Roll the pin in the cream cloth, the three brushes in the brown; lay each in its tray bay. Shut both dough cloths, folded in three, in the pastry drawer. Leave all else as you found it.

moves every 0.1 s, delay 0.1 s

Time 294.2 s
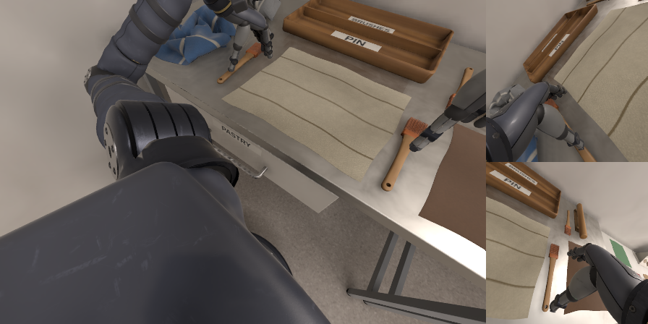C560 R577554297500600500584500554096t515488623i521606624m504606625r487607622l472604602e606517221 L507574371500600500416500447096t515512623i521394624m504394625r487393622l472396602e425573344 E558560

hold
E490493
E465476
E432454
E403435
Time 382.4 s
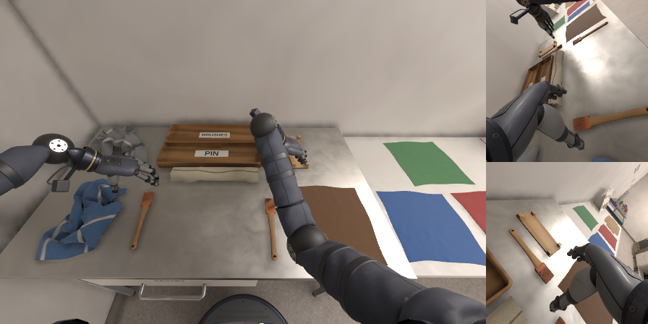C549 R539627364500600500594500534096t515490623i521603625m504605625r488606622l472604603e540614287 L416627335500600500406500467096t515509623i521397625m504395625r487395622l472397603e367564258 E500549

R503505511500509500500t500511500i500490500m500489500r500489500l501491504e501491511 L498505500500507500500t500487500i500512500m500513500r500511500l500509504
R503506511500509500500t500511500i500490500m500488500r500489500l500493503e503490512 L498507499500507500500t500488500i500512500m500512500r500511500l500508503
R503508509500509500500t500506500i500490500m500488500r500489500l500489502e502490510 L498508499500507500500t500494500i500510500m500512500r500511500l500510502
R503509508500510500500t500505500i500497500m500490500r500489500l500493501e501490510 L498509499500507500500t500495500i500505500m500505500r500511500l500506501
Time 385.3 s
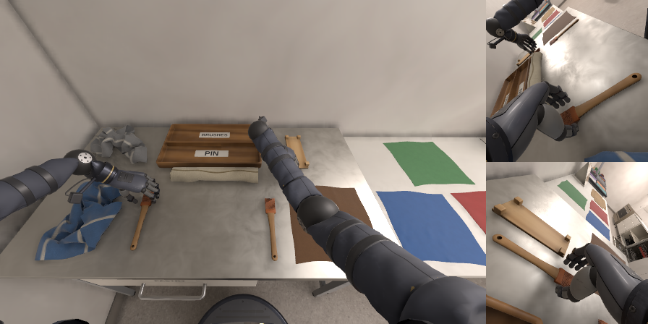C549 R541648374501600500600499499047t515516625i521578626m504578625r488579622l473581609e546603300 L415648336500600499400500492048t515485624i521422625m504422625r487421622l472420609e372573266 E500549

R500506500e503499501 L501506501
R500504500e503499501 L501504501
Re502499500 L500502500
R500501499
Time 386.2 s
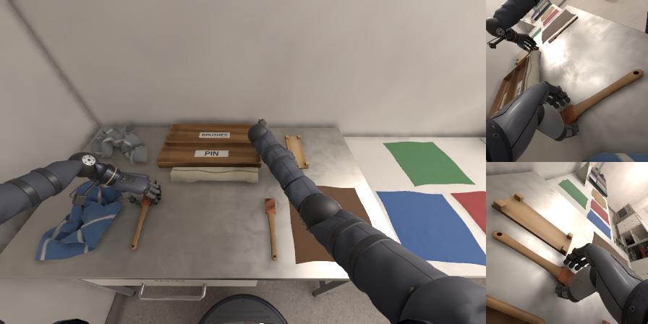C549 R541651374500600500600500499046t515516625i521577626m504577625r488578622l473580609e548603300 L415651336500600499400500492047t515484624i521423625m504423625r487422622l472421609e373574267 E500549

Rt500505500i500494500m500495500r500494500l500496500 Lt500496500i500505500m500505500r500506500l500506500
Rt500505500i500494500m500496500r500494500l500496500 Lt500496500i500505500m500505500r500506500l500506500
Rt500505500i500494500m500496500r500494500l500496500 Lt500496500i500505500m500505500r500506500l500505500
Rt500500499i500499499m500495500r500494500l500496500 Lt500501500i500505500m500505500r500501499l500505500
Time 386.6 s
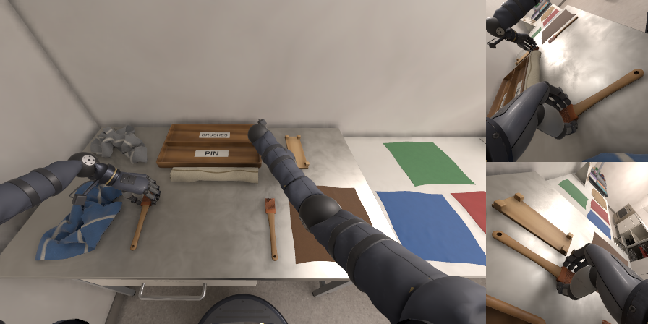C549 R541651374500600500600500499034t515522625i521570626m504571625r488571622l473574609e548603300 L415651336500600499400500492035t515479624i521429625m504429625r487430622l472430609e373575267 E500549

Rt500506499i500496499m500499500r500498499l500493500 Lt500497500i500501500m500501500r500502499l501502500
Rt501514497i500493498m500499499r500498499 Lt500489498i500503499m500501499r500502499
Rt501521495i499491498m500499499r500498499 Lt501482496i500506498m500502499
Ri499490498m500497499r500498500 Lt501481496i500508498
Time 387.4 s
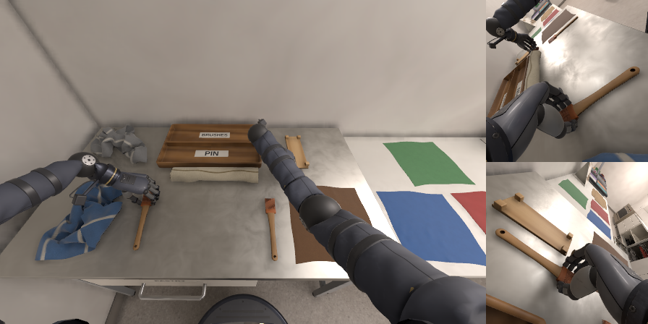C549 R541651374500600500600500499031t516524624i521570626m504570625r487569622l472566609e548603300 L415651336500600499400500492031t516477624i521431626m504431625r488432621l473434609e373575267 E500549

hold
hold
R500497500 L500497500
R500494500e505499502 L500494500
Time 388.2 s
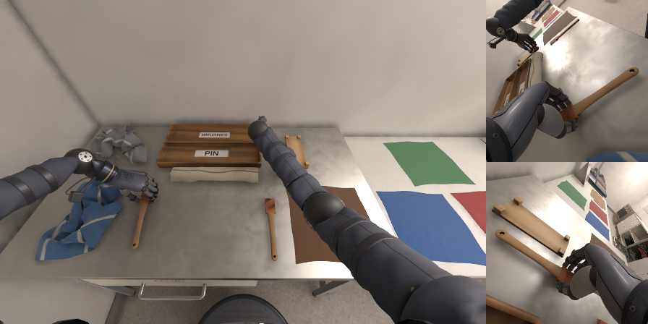C549 R542646374501600500600499499031t516523625i521569626m504569625r487568622l472566609e550602301 L415646336500600499400500492031t516477624i520431626m504431625r487432622l473435609e372573266 E500549

R499487499500500501500t499518495i500489497r501498500e498500499 L500487500
R500488500e491503496 L500488500
R500491499e489504496 L500491500
R500494498e491503496 L500493500t499483496i500510497r500503499
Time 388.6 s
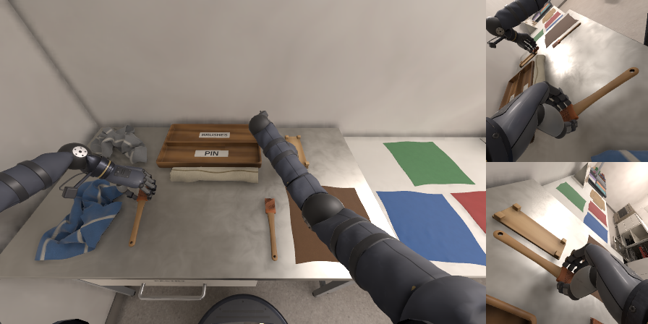C549 R542641374499600500600501499031t515523624i521569625m504570625r488569622l472566609e549603301 L415641336500600500400500492031t516477624i520431626m504431625r487432622l473435609e371571265 E500549

R500497499e494501498 L500496500
hold
hold
hold
R501495497500497500500e495507493 L503494499501496500500
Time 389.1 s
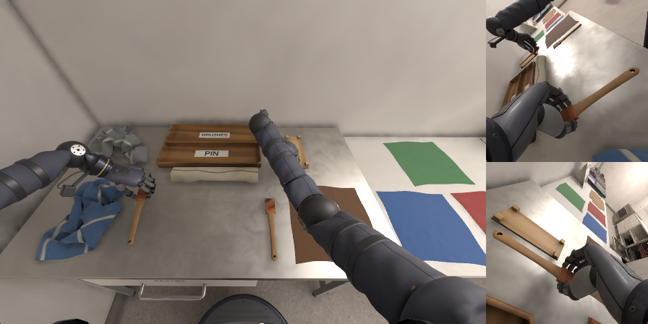C549 R542640373500600500600500499031t515523624i522569625m504570625r488569622l472566609e547603300 L415640336500600500400500492031t516477624i521431625m504431625r487432621l473435609e371570265 E500549

R503489493501493500500e492514486 L506488497501492500500
R505486488501489500500e494519482 L509482495500489500500
R507485486500486499500e500519481 L512481494500487500500
R507491486500485499500e510518484 L513487494501486500500
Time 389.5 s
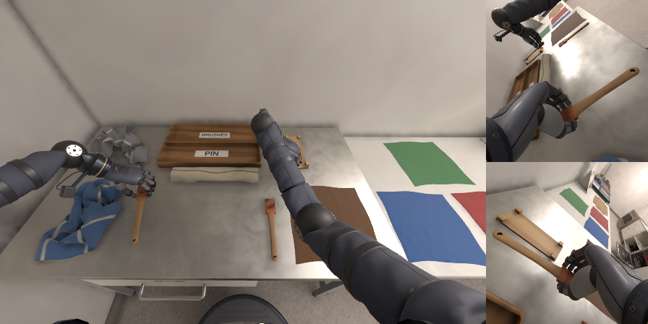C549 R543636371499600501600501509031t515523624i522569625m504570625r488569622l472566609e545609295 L417636335500600500402500481031t516477624i521431625m504431625r487432621l473435609e369568262 E500549

R505497489500485500500e521516487 L513495494500486500500
R504500490500484500500e525513489 L513499494500486500500
R504500490500484500500e523512488 L513500494500487500500
R503500489500485500500 L513499494500487500500
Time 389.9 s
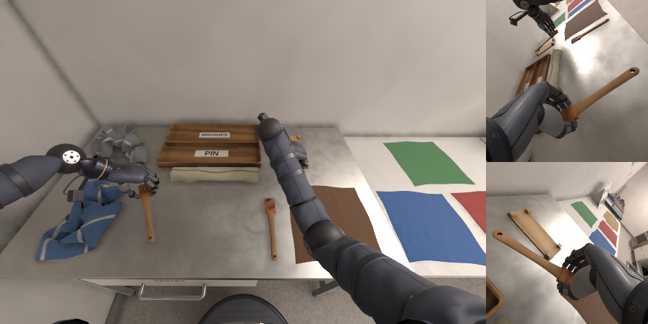C549 R545634365500600501595500532031t515523624i522569625m504570625r488569622l472566609e552616288 L423632332499600501408500461031t516477624i521431625m504431625r487432621l473435609e367564256 E500549

R503500489500485500500 L512499494500487500500t498483496r500502500
R503500490500484500500 L512499494500487500500
R503500490499484500500 L513499494500486500500
R503500490500485500500 L513499494500486500500
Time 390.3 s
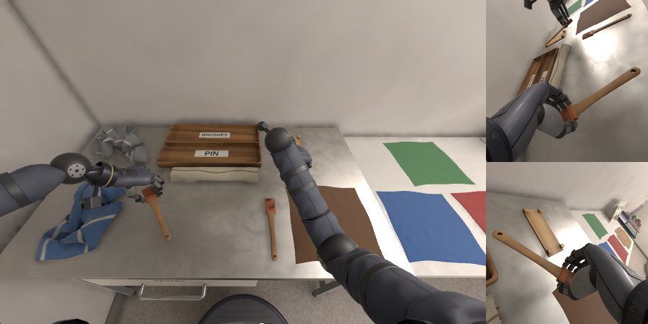C549 R546634361500600501584500554031t515523624i522569625m504570625r488569622l472566609e560620282 L428632330499600501418500443031t515477624i521432625m504431625r487432622l473435609e366563254 E500549

R503500490500485500500 L513499494500487499500
R503500490500485500500t501518496r500496499 L513499494500487499500
R503499491500485500500 L513499494500487500500
R503500491500484501500 L513500494499486500500
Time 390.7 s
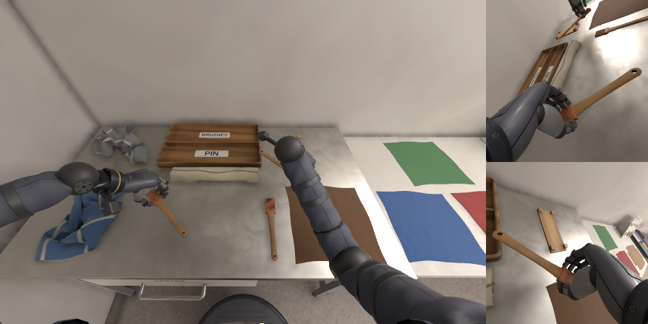C549 R548634356500600500569499572031t515523624i522569625m504570625r488569622l472566609e567624277 L434632327499600501431500428031t514477624i521432625m504431625r487432622l473435609e366563253 E500549

R503500491500484501500 L513499494499486500500
R502500492500485500500e520501490 L513499494500487500500
R502499492500485500500 L512499494500487500500
R502499492500485500500 L512500495500486500500
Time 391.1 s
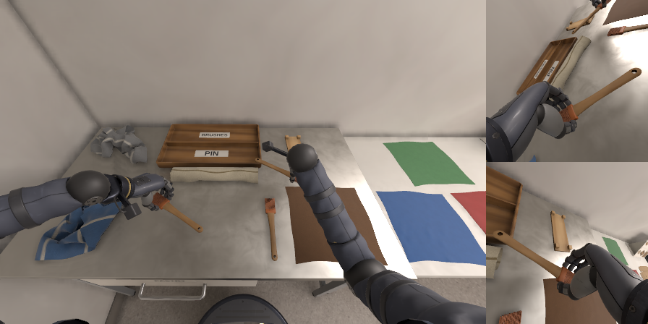C549 R549634353500600500550500587031t515523625i522569625m504569625r488569622l472566609e575625272 L439631325499600500447500415031t514477624i521432625m504431625r487432622l473435609e366565254 E500549

R502500493500485500500 L513499495500486500500
R502500493500484500500 L513500494500487500500
R502500494500484501500 L513500494500487500500
R502500494500485501500 L513499494500486500500
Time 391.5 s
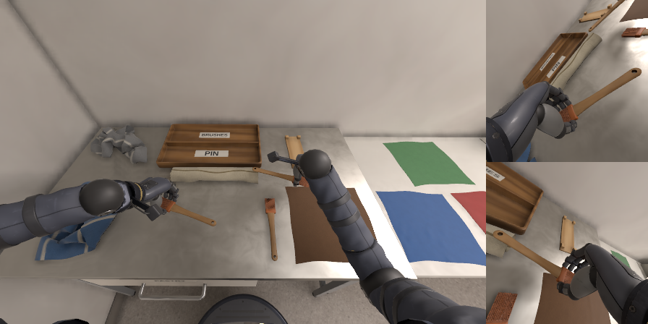C549 R549634349500600501528499596031t515523625i522569625m504569625r488569622l472566609e582625267 L445631322499600500466500406031t514477624i521432625m504431625r487432622l473435609e368569258 E500549

R502500494500485500500 L513499494500486500500
R501500494500484500500 L512500494500487500500e510514516
R501500495500484500500 L512500494500487500500e512514518
R501500496500485500500 L513499494500487500500t501483496i500509498m501505499r501504499
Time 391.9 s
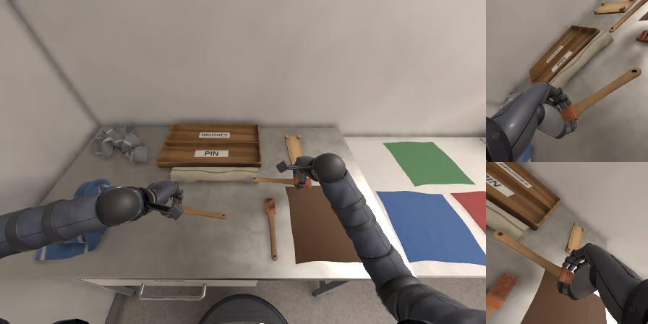C549 R550634347500600500504500600031t515523625i521569625m504569625r488569622l472566609e589624264 L451631320499600500486500401031t514477624i521432625m504431625r487432622l473435609e372576264 E500549

R501499497500485500500 L513499494500487500500
R501499497500485501500 L513500494500487500500
R501500497500485501500 L512500494500487500500
R501500498500488500500 L510500495499489500500
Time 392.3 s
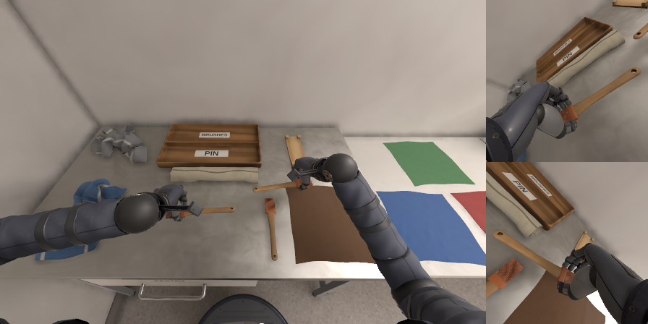C549 R550633345500600500480499598031t515523625i522569625m504569625r488569622l472566609e596621262 L456631317500600500506500400031t515478624i521431625m504431626r488432622l473435609e379584272 E500549

R500500499500491500500 L507500496499493500500
L503500498500497500500
L501500499500499500500
hold
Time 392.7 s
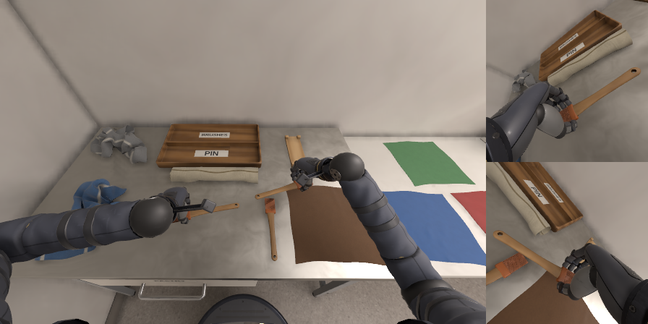C549 R550634345500600500467500594031t515523625i521569625m504569625r488569622l472566609e599619261 L459631315500600500518500402031t515478624i521431625m504431626r488432622l473435609e384589276 E500549

R500499500
B500500499
B500500491
B500500475
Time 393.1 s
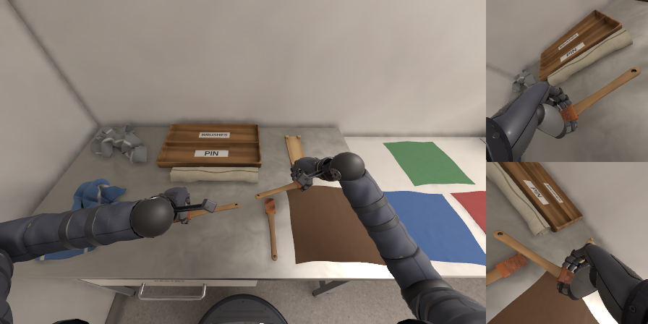C549 R550633345499600500467499594031t515523625i521569625m504569625r488569622l472566609e599619262 L459631315500600499518499402031t515478624i521431625m504431626r488432622l473435609e384589276 E500549

R501500500 B500500457
L502499500 B500500444
R503500499 L503499500 B500500437
B500500435
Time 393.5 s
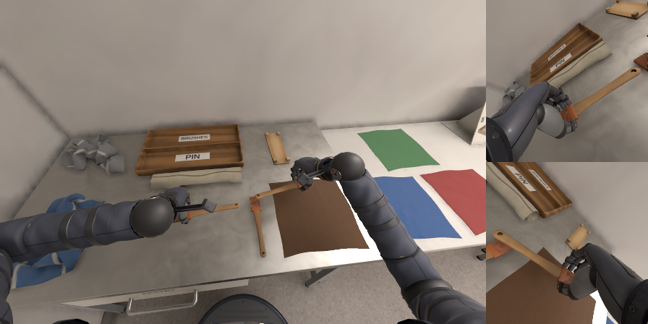C549 R551634345500600500467500594031t515523625i521569625m504569625r488569622l472566609e598619264 L460631315500600499518499402031t515478624i521431625m504431626r488432622l473435609e383589273 E500549

L500500500 B500500438
B500500447
R499500500 B500500459
B500500475
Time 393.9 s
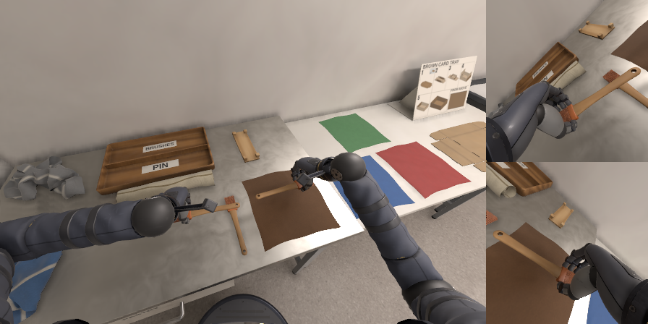C549 R551633344499600500467499594031t515523625i521569625m504569625r488569622l472566609e598619263 L460631316500600499518499402031t515478624i521431625m504431626r488432622l473435609e384589275 E500549

R498500500 L499500499
Rt502518496i499490498 L498500499
R498499500
hold
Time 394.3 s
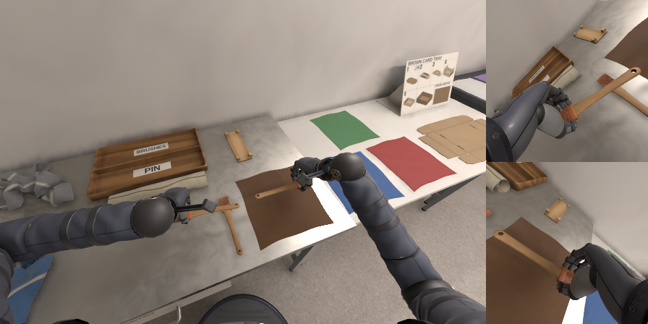C549 R550634345499600500467499594031t516523625i521569626m504569625r488569622l472566609e599619261 L459631315500600499518499402031t515478624i521431625m504431626r488432622l473435609e385589277 E500549

hold
hold
E491506
E475517
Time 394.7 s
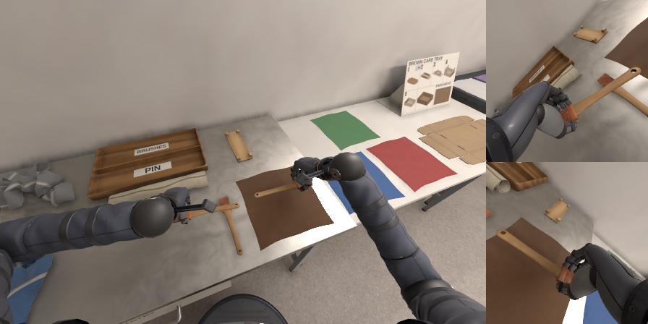C549 R550634345499600500467499594031t516523625i521570626m504569625r488568622l472566609e599619262 L459631315500600499518499402031t515478624i521431625m504431626r488432622l473435609e384589276 E500549

Rt499518495m500496498 E463525
E467522
hold
hold
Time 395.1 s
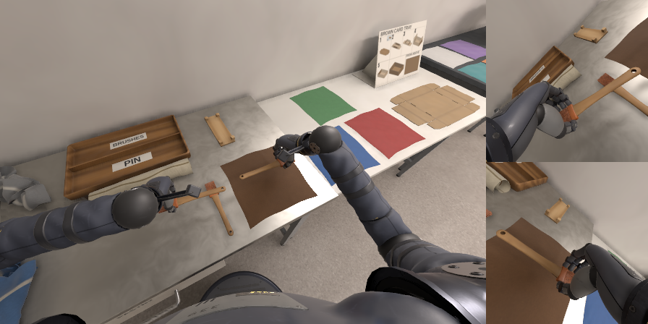C554 R535632351499600500455499589031t516524624i521570626m504570625r488568622l472566609e594618275 L449629310500600499531499405031t515478624i521431625m504431626r488432622l473435609e379588262 E492554

hold
hold
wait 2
R508498504 L508500503
R518496508500499500500 L517500506500499500500
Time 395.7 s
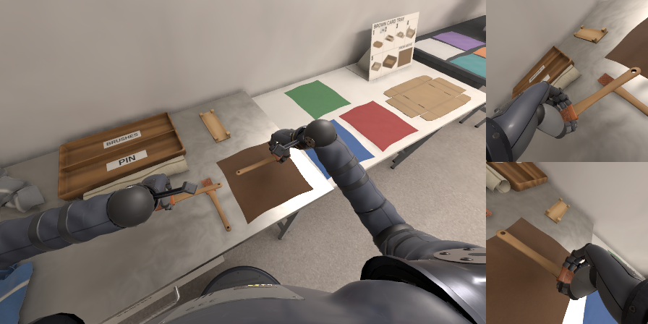C554 R533632352499600500453499588031t516524624i521570626m504570625r488568622l472566609e593618277 L447629309500600499533499406031t515478624i521431625m504431626r488432622l473435609e379587260 E491554

R528495513500498500500t498517496 L528501510500498500500
R534494516500498500500 L535503513500498500500
R536494517500498500500 L537503514501498500500
R534495515500497500500 L536504514501498500500e536513529
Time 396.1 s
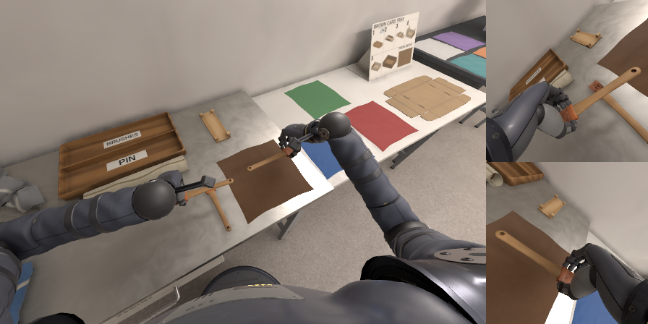C554 R543630357500600500451499587031t515523625i521569626m504570625r488569622l472566609e599614278 L458630313500600499535499406031t515478624i521431625m504431626r488432622l473435609e389594270 E491554

R532496514 L536505513500498500500e537510527
R530498513500499500500 L536505514500498499500e537510522
R529499512 L536505514500498499500e536509519
R528500512 L535506514e536507517
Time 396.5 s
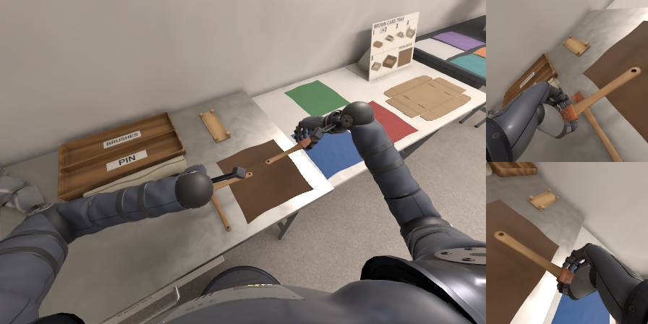C554 R558628364499600500449500586031t515523625i521569626m504570625r488569622l472566609e606609278 L474632320500600500538500407031t515478624i521431625m504431626r488432622l473435609e406600281 E491554

R527500512 L535508514501499500500e535506514
R525500511 L535509513501499500500e535505512
R524499510 L534510513500499500500e535503511
R524499509 L534511514500498499500e534502509
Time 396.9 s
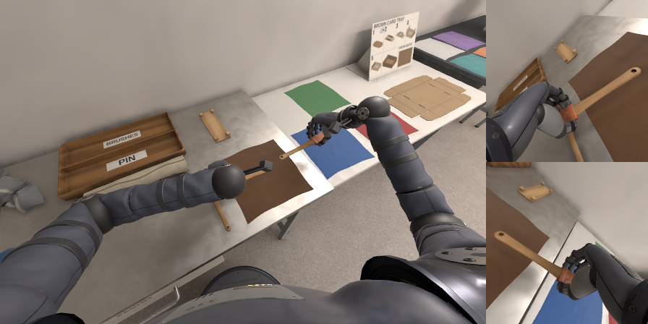C554 R570628369499600500448500586031t515523625i521569626m504570625r488569622l472566609e609605279 L490636326500600500540500408031t515478624i521431625m504431626r488432622l473435609e422603288 E491554

R523500508500500499500 L534512514
R520500507 L533512513501499500500
R515499505 L527510511
R510499504 L519507508
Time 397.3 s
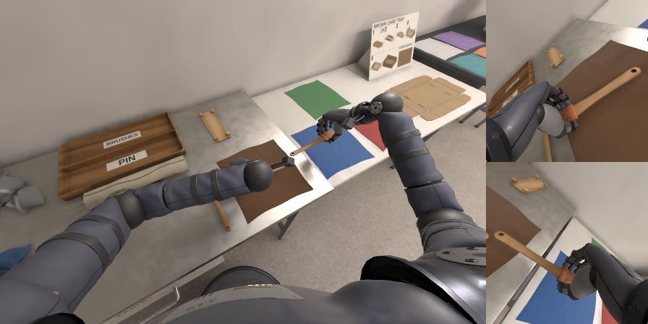C554 R580628373500600500448500586031t515523625i521569626m504570625r488569622l472566609e611603280 L505641332500600500542500409031t515478624i521431625m504431626r488432622l473435609e437604291 E491554

R505499502 L509504504
hold
hold
hold
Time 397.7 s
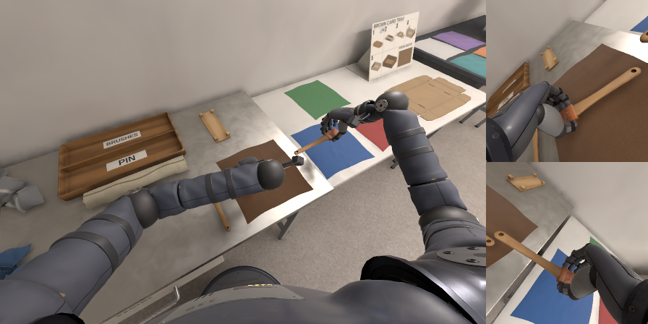C554 R583628374500600500448500586031t515523625i521569626m504570625r488569622l472566609e612602280 L510643335500600500542500409031t515478624i521431625m504431626r488432622l473435609e443604292 E491554

hold
hold
L500501500
L500503500
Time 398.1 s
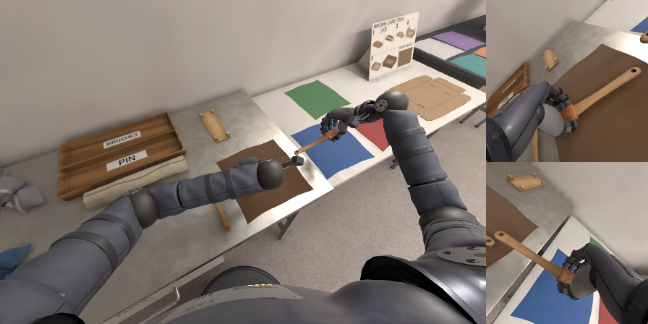C554 R583628374500600500449500586031t515523625i521569626m504570625r488569622l472566609e612602280 L510643335500600500542500409031t515478624i521431625m504431626r488432622l473435609e442604292 E491554

L500506499500499500500
L500507499
L500507500
R500500500 L499507500
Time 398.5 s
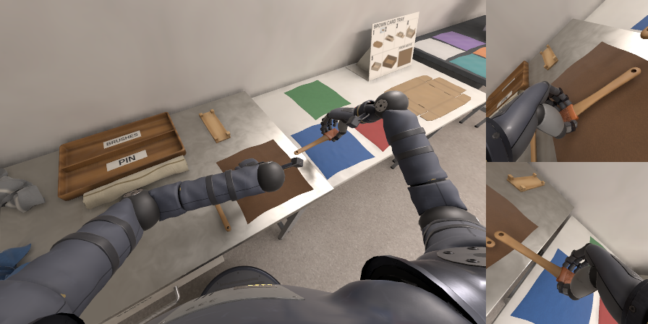C554 R583628374500600500448500586031t515523625i521569626m504570625r488569622l472566609e612602280 L510645334500600500543500410031t515478624i521431625m504431626r488432622l473435609e443605291 E491554

L499506500
L500504500
L500502500
hold
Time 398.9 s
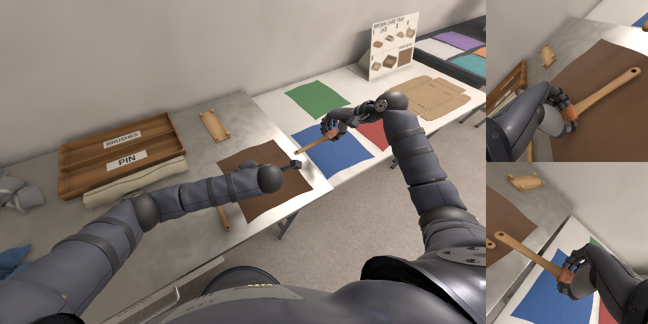C554 R583628374500600500448500586031t515523625i521569626m504570625r488569622l472566609e612602280 L510648335500600500543500410031t515478624i521431625m504431626r488432622l473435609e443605290 E491554

hold
hold
Lt501482496i500508498m500505498r500503499
L499500499
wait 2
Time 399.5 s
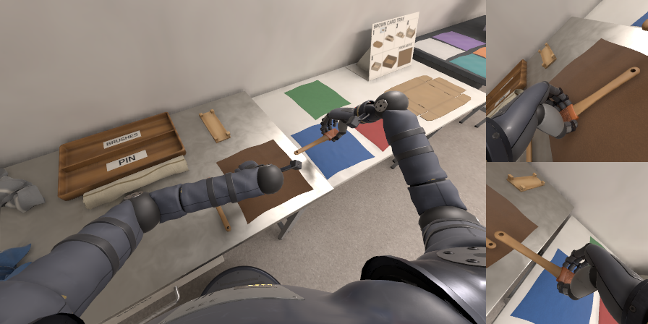C554 R583628374500600500448500586031t515523625i521569626m504570625r488569622l472566609e612602280 L510648334500600500543500410031t516477624i521431625m504432625r487432621l473435609e443606290 E491554

hold
L500500500499500500500t500491498i500504499m500503499r500501500
Lt499500500i500501500m500501500r500501500
Lt500502500i500499500m500498500r500498500l500498500
Lt500502500i500497500m500497500r500497500l500497500
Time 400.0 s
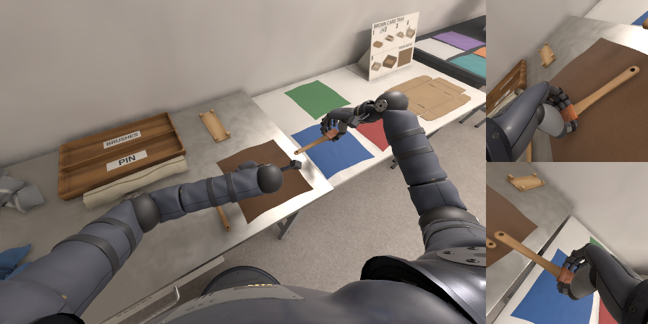C554 R583628374500600500448500586031t515523625i521569626m504570625r488569622l472566609e612602280 L510648334500600499543500410033t516479625i521431625m504431625r487432622l473435609e443606290 E491554

Lt500503500i500496500m500496500r500495500l500495500
Lt500506500i500492500m500492500r500491500l500488500
Lt499505500
Lt499503500l500492500
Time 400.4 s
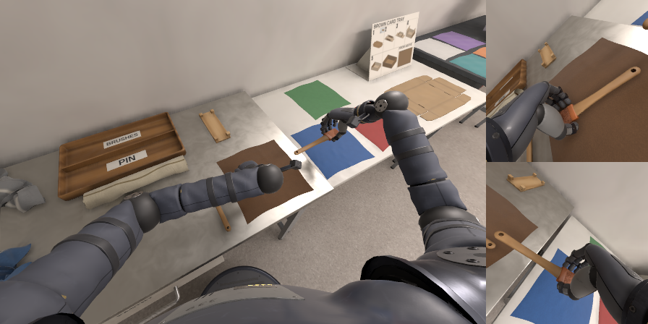C554 R583628374500600500448500586031t515523625i521569626m504570625r488569622l472566609e612602280 L510648334500600500543500410044t516484625i521424625m504425625r487425622l473425609e443606290 E491554

Lr500498500l500496500
hold
hold
Lt500499500
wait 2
R498500499t500518496i500489497m500497500 L500491499e498495504
R497500498 L499481499
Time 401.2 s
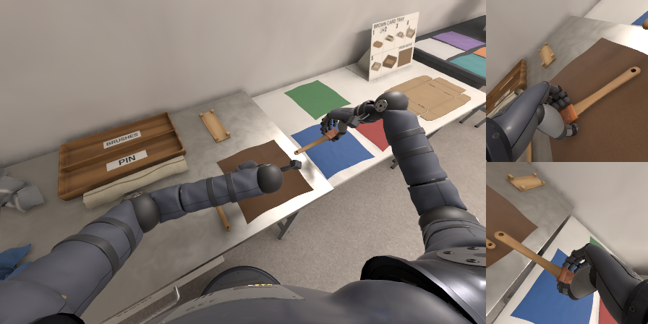C554 R583628374500600500448500586031t515523625i521569626m504570625r488569622l472566609e612602280 L510648334500600500543500410048t515485625i521422625m504422625r487421622l473419609e443606290 E491554

R495499497499499501500 L499476500501501499500
R492499496 L497477499501502499500
R490500494 L495484498500508500500
R488500493 L494492498500513501500
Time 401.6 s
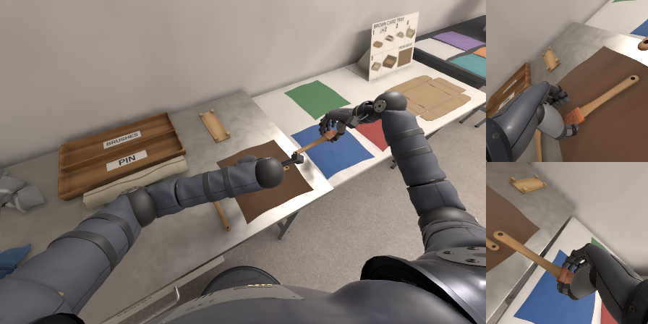C554 R580628373499600499448500585031t515523625i521569626m504570625r488569622l472566609e611602280 L509639334501600501541500409048t515485625i521422625m504422625r487421622l473419609e441603292 E491554

R486500493 L491496498500515500500
R484502492 L488497497500516500500e472493501
R483502490 L485498497500516500500
R482502490 L484498497500516500500
